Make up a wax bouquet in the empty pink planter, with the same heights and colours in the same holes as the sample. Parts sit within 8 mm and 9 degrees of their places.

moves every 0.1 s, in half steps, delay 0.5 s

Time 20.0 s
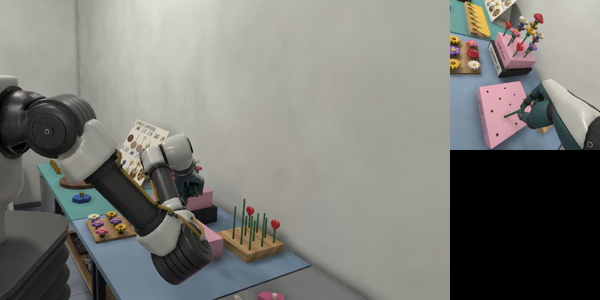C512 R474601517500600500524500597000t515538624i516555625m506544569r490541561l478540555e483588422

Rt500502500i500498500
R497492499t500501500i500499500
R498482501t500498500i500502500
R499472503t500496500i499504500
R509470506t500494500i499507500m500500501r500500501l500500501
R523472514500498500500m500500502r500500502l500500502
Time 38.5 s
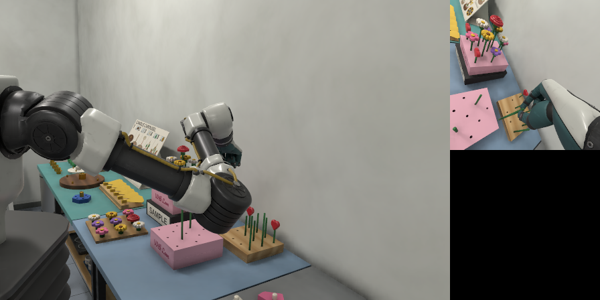C512 R499580528501600500526500597000t515537624i516555625m506544569r490541561l479540555e501564431

R469514500
R488514500
R496508498t501503499i500498500r500500499
R499500498
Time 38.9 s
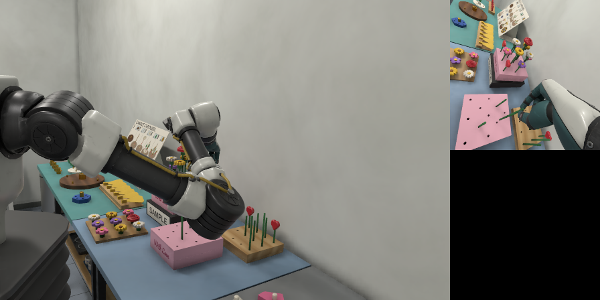C512 R483579527500600500500500600000t515537624i516555625m506544569r490541561l479540555e497569433

hold
Rt501503499i501496499
hold
hold
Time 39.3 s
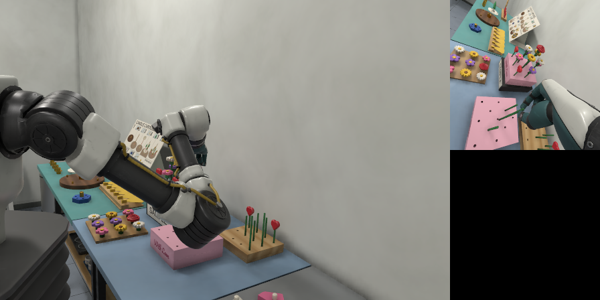C512 R476583527500600500493500600000t515537624i516555625m506544569r490541561l479540555e491576435

hold
R497498502
hold
hold
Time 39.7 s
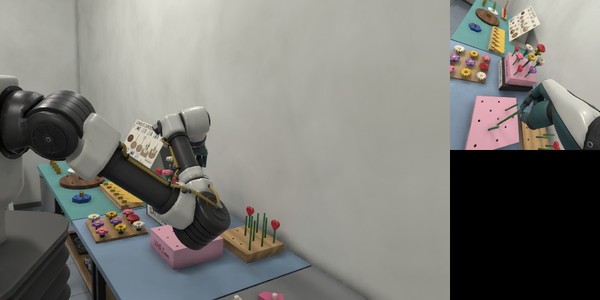C512 R476583527500600500493500600000t515537624i516555626m506544569r490541560l479540555e491576435

hold
R494498506
R492498514
R492500517
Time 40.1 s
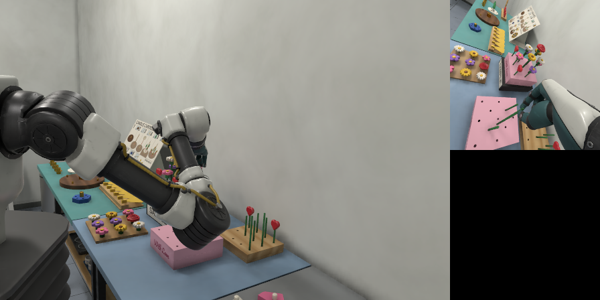C512 R476583527500600500493500600000t516537624i517555625m506544569r490541560l479540555e490576436

R492500514
R492498510
R494498506
hold
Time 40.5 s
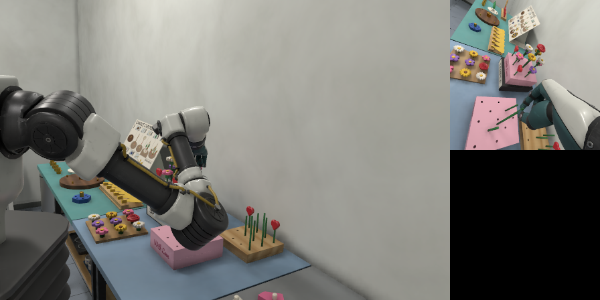C512 R476583528500600500493500600000t516537624i517555625m506544569r490541560l479540555e487578439

hold
hold
hold
R499498498
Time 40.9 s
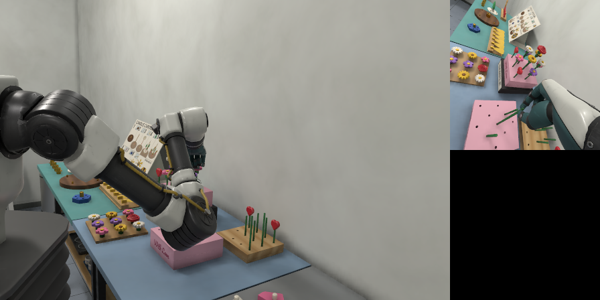C512 R474584531500600500493500600000t516537624i517555626m506544569r490541560l479540555e483581442

R501500497
R499504498
R499506498
R499512491
R502516485
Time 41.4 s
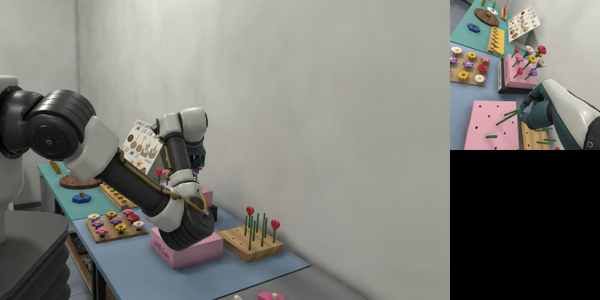C512 R475584532500600500493500600000t516537624i517555625m506544569r490541560l479540555e483581442

R503520479
R504522476
R501518483
R499514494
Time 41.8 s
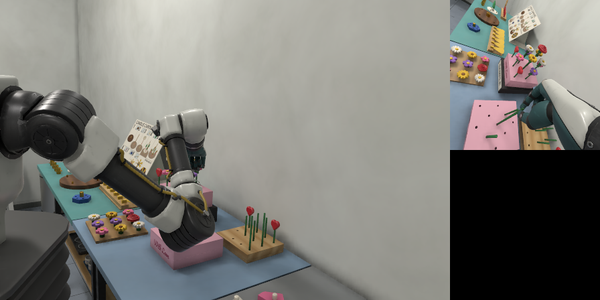C512 R475585531500600500493500600000t516537624i517555625m506544569r490541560l479540555e483581441

R497506499
hold
hold
Ri500498499
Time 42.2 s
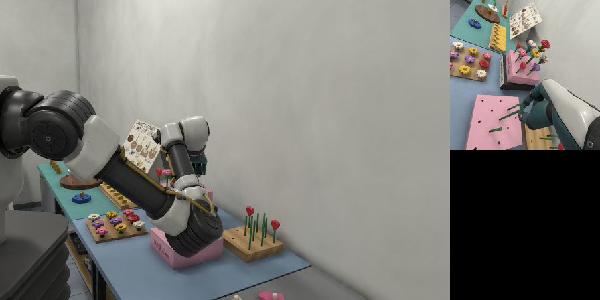C512 R476591527500600500493500600000t516537624i517555625m506544569r490541560l479540555e489579432

R497492499t500501500i500499500
R497482499t500499500i500501500
R500472500t500497500i500503500
R513474502t500495500i499505500
